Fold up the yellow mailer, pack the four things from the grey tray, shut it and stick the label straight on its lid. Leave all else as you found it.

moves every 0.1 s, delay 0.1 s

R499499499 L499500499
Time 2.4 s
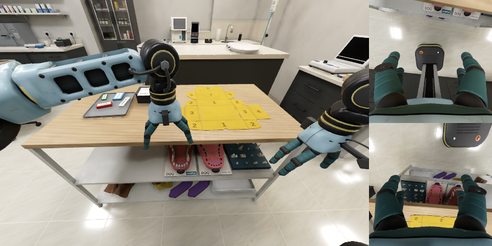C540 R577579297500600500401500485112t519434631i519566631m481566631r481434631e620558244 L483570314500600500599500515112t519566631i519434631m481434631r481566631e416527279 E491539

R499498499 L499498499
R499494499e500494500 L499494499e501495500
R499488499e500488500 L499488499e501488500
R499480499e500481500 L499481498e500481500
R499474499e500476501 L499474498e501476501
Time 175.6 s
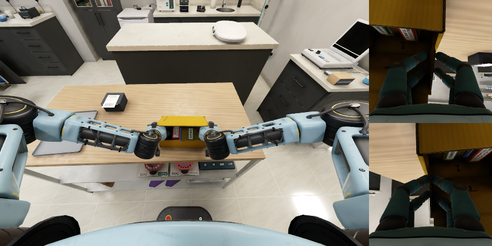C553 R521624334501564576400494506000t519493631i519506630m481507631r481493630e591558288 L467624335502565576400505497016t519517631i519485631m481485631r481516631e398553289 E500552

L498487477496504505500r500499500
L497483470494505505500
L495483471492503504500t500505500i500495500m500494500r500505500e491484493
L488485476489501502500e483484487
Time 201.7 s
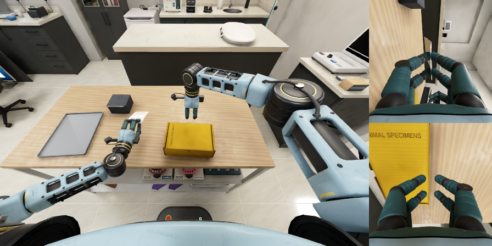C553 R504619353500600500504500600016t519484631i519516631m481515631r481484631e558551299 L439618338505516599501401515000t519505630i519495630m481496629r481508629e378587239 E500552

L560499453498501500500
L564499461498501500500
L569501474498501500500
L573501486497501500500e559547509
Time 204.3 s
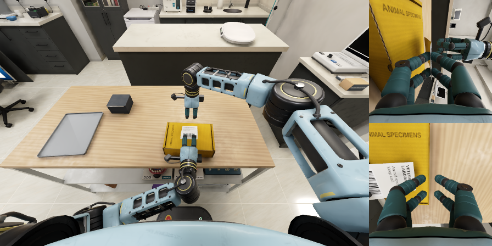C553 R504619353500600500504500600016t519484631i519516631m481515631r481484631e558551300 L501621319506525597501403525000t519505630i519495630m481496629r481507629e426618242 E500552

R498506475 L501513506488500501500
R498508473500502500500 L500513501484500501500
R498511474 L500512498481500501500
R498515476 L500510497479500501500
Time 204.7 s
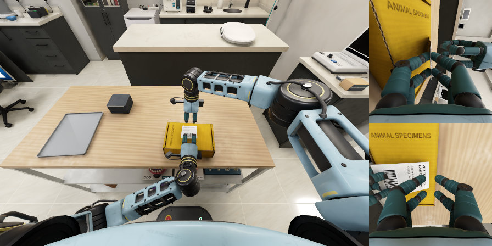C553 R503621346500600500505500600016t519484631i519516631m481515631r481484631e562551299 L501625322506536593502407536000t519505630i519495630m481496629r481507629e428618243 E500552

R498520482 L500507499479500501500
R499523488 L500505499479500501500
R499521494 L500503499485500501500
R499517497
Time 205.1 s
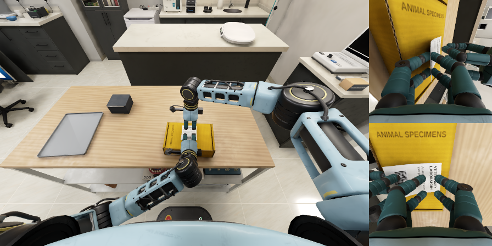C553 R503627340500600500506500600016t519484631i519516631m481515631r481484631e564554299 L501629322505557582503418557000t519505630i519495630m481496629r481507629e432618244 E500552

R500514498e497506500
R500512498e497503500
hold
R500507499 L500499499500500500500t500490495i500517490m500515491r500486492
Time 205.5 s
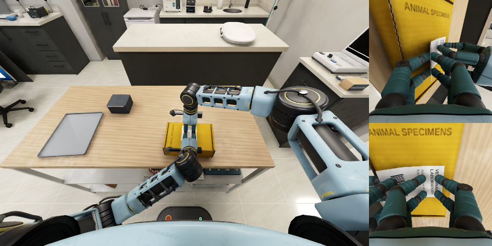C553 R502632340500600500506500600016t519484631i519516631m481515631r481485631e564556299 L501629321505563578504422563000t519506630i519495630m481496629r481507629e434618245 E500552

Lt500496498i500506497m500505497r500495498
Rm500501500r500498501 Lt500501500i500499500m500499500r500501500
Lt500503500i500497500m500497500r500504500
R500507499 Lt500505500i500495500m500496500r500505500
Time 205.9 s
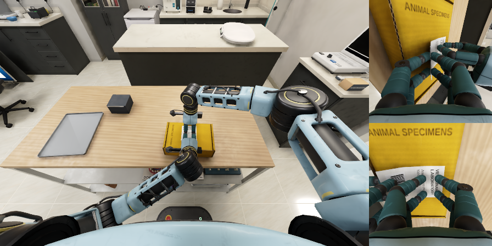C553 R502632340500600500506500600016t519484631i519516631m481515631r481485631e563556299 L501630322505563578504422563000t519507630i519494630m481495630r481508629e434618246 E500552

Rm500501501 Lt500506500i500492500m500493500r500507501
Rr500498501 Li500493500m500494501
Ri500501501m500502501 Lt500503501i500495499r500501501
Li500497499r500500501
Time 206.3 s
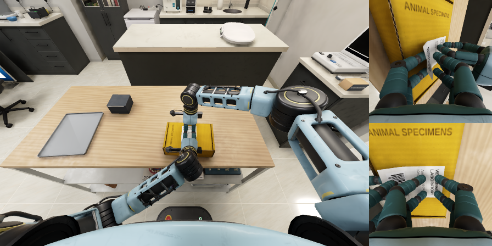C553 R502632340500600500506500600016t519484631i519516631m481515631r481485631e563556299 L501629322505563578504422563011t519512630i519486631m481488630r481514630e434618246 E500552

Rr500498501 L499498494m500498500
L499496489m500499500
L498495484i500501499
Rt499499501i500502501 L498494480
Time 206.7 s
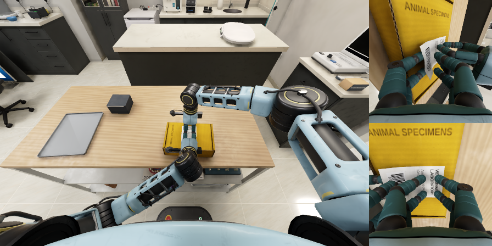C553 R502632340500600500506500600015t519484631i519515631m481515631r481484631e563555299 L501629321505563578504422562015t519514631i519483631m481486631r481514631e433618245 E500552

Rm500504502r500498501 L498493477i500502499
Ri500506502r500499501 L499493477
Rt500502500m500505502 L499494480i500501499
Rt500503500r500503500 Li500501499
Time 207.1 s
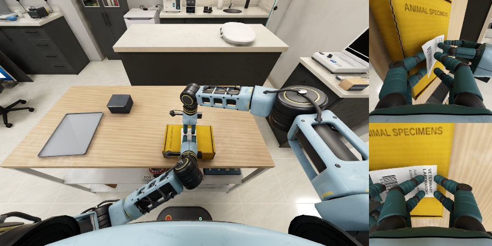C553 R502632339500600499506501600018t518481632i519515631m481514631r481480632e563556299 L501628316506562578504422562013t519514631i519484632m481486631r481514631e432618243 E500552

Rt500503500m500505502 Li500502499
Rr500505500
Rt500504500m500506502 Li500502498
Rt501503499i500504501r500505499 Li500501499
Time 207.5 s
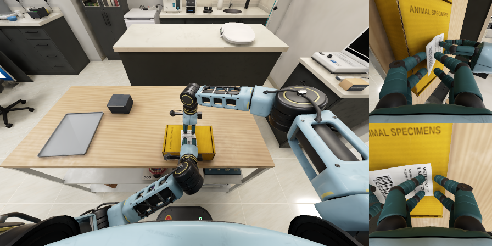C553 R502632340500600499506501600017t518483632i519515631m481515631r481481632e563556299 L501627313505563578504422562013t519514631i519485631m481486631r481514631e432618242 E500552

Rt501503499r500505499
Rr500505499 Li500499501
Rt500499500 L501501503
Rr500505499 L501501503
